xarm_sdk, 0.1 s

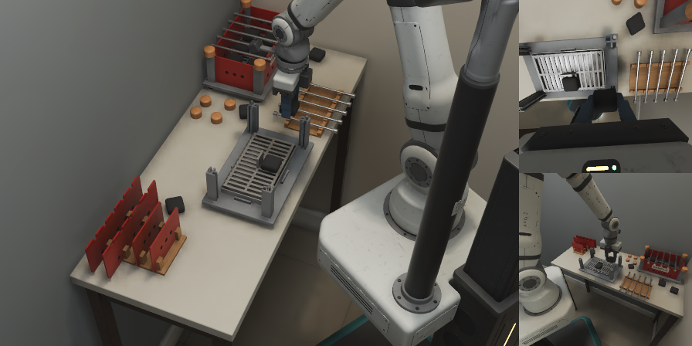R 453 51 158, 0 -1 -100, 56 -83 1, 39. Base. Camera -520 819 1271, 56 -39 -73, -57 -82 0
arm.set_servo_cartesian([453.1, 51.1, 158.1, 179.6, 0.2, 34.1])
arm.set_gripper_position(301)
base.move(0.0, 0.0, 0.0)

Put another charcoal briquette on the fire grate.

arm.set_servo_cartesian([439.4, 79.2, 128.7, 180.4, -0.1, 33.4])
arm.set_gripper_position(286)
base.move(-0.2, 0.0, 0.0)
